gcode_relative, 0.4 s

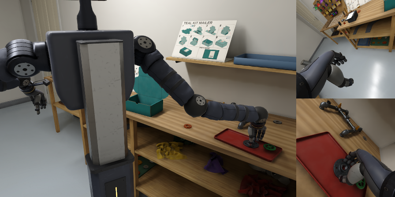R -161 -736 804, 0 0 -100, 54 -84 0, 48, tips 15 15 124, 21 78 125, 4 79 125, -13 79 122, -27 81 109. L 435 216 953, 0 0 -100, -94 35 0, 61, tips 15 -9 125, 21 -85 125, 4 -85 125, -13 -86 122, -27 -88 109. Base. Camera -782 169 1381, 84 -42 -33, -45 -89 -1

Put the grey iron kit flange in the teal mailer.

T1 G91 G1 X-0.1 Y0.4 Z-0.8 A0.0 B0.0 C0.0 S43.6
T1 M100 (thumb) -0.1 4.7 0.0
T1 M100 (index) -0.1 -3.9 0.0
T1 M100 (middle) 0.0 -4.1 -0.1
T1 M100 (ring) 0.0 -4.8 0.0
T1 M100 (little) -0.4 -3.7 0.0
